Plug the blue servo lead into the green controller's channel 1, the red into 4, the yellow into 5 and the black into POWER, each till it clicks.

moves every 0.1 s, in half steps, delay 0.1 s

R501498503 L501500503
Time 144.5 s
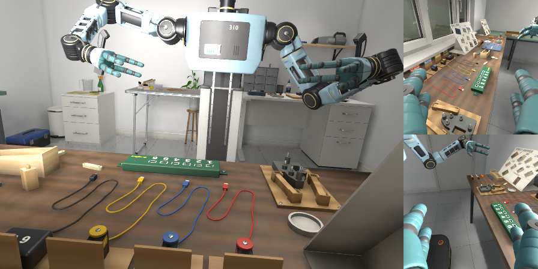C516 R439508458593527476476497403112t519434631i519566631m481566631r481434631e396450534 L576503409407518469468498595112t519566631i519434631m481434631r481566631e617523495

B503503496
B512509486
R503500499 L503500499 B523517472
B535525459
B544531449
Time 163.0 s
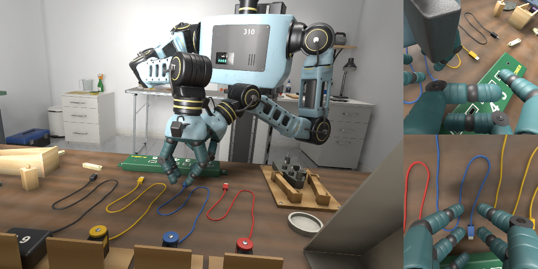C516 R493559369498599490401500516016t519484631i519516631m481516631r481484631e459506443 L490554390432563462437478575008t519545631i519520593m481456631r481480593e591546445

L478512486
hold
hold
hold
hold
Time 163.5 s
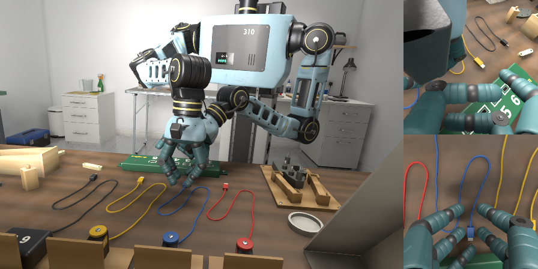C516 R493560369498599490401500516016t519484631i519516631m481516631r481484631e459507443 L486556388437563455430478568008t519545631i519520593m481456631r481480593e585547447

R501508503500502500500 L502506501
R501516503 L502510501
R501522503500504500500 L502514501498502499500
R501522503 L502514501
R502518501 L501512503
R502516501 L501510503
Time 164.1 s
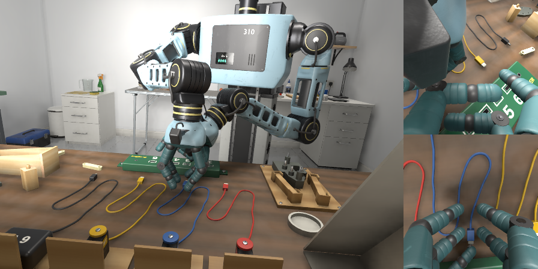C516 R493562369498599490402500518016t519484631i519516631m481516631r481484631e460508444 L486558388437563455430479569008t519545631i519520593m481456631r481480593e585547447

R502512501 L501508503e504500493
R501510503
hold
R499502502 L500502500
Lm500499501
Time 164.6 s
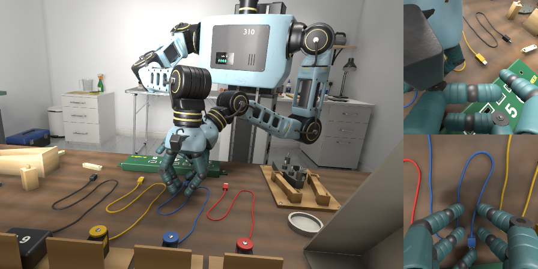C516 R493565369498599490402500518016t519484631i519516631m481516631r481484631e460509444 L487559388437563455430479569008t519545631i519520593m481456631r481480593e586547447

hold
Lm500498501
Lm500497501
Rm500492500r500499500
Rm500488497r500512497 Lm500496500
Rm500487496 Lm500495499
Rm500487495 Lm500495498
Rm500487495 Lm500495497
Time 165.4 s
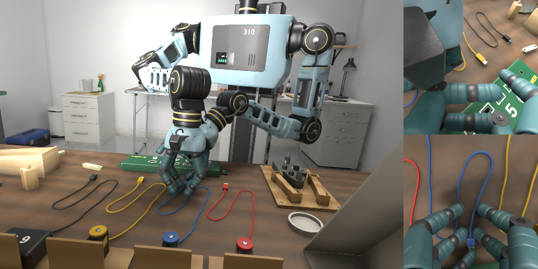C516 R493565369498599490402500518016t519484631i519516631m481508630r481490630e460509444 L487559388437563455430480569008t519545631i519520593m481456632r481480593e586547447

Rm500487494r500506498
Rm500486493r500508498
Rm500486492r500509497 Lm500496500
Rr500510497 Lm500499502
Lm500504503
Lm500506503
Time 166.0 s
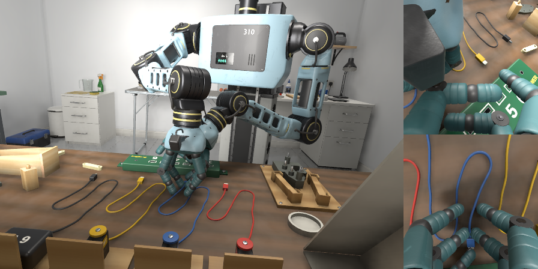C516 R493565369498599490402500518016t519484631i519516631m481507630r481491630e460509444 L487559388437563455430479569008t519545631i519520593m481455630r481480593e586547447

Lm500506503
hold
Lm500500502
Lm500496500
L502500501m500491498
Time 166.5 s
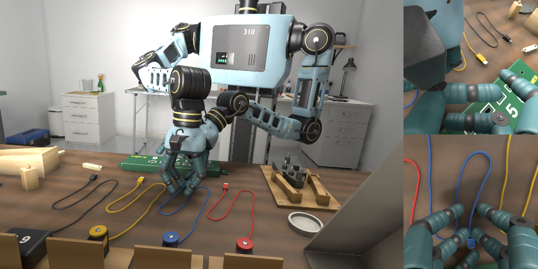C516 R493565369498599490402500518016t519484631i519516631m481507630r481492630e460509444 L487559388437563455430479569008t519545631i519520593m481461633r481480593e586547447

L517490504499508502500m500494497
R501496503 L537482505495518504500m500494497
R502484504m500496498 L565474502492532505500m500494496
R505468503498498499500m500492496 L587468499488542507500m500498499
R508458505491488499500m500489494r500510497 L608466491487548509500m500500501
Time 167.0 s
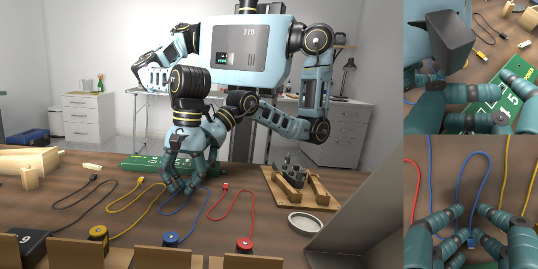C516 R493564369498599490402500518016t519484631i519516631m481508630r481492630e460509444 L492557388432561460438480576008t519545631i519520593m481454630r481480593e593546445

R516454508483476501500m500485492r500510496 L621464485487552509500m500502502
R521456511478464500500 L631462477487554509500e686390418
R522458514474460500500r500510496 L636462473485554509500e683354416
R522462517473458497500 L637462469486552510500e666328424
R522464521472458496500 L634462465486550510500e633332445
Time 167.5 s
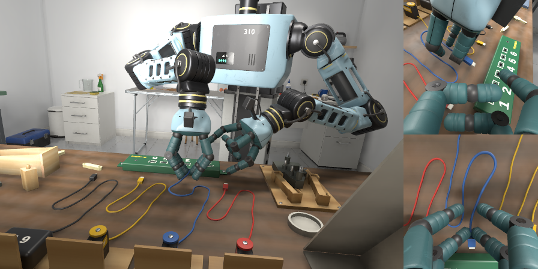C516 R496556370500598479400501502016t519484631i519516631m481508630r481493630e455508446 L514552386419555479465485592008t519545631i519520593m481455631r481480593e625532432

R523464524471460493500 L624462463484550511500e588374478
R521464526471460493500 L614464464482550512500
R522464528470462490500 L600464470481550514500
R523466531469462489500 L589466476482548512500
R521468535466466486500 L581464485486536510500
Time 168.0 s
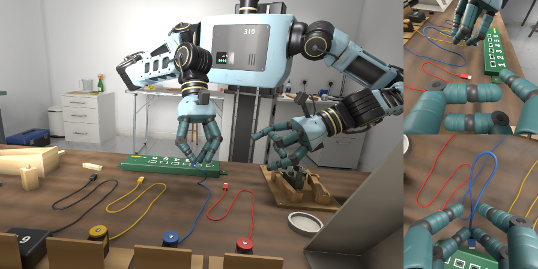C516 R501549374513591461404502473016t519484631i519516631m481508630r481493630e445510453 L539545379413548504502495600008t519545631i519520593m481456631r481480593e644510428

R518470538463470483500e448514559 L572462492
R516472541463476481500 L552470498
R517474544459482478500 L531482501
R514480545457492477500
R512486544457502477500
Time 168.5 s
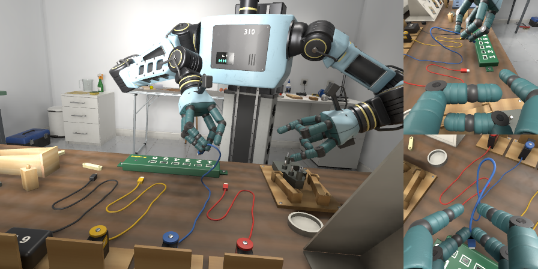C516 R505543381531576443410503456016t519484631i519516631m481508630r481493630e436514464 L551539377412546513514500599008t519545631i519520593m481456631r481480593e645510432

R511492543459512478500
R509496541460520481500
R507502538461526482500
R506506535464532486500
R506510532464536489500
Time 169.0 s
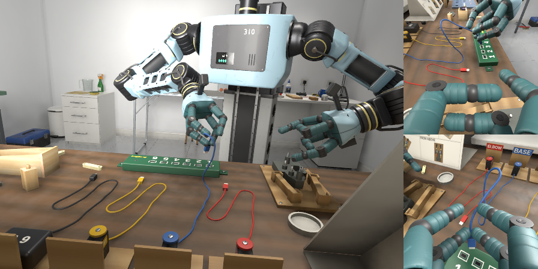C516 R507541388533554422407503463016t519484631i519516631m481508630r481493630e433523481 L551539377412546513514499599008t519545631i519520593m481456631r481480593e645510432

R505512529466538490500
R506514528467540493500e569564573
R504516527468542494500e577560569
R505520525469542497500
R505522522471542498500
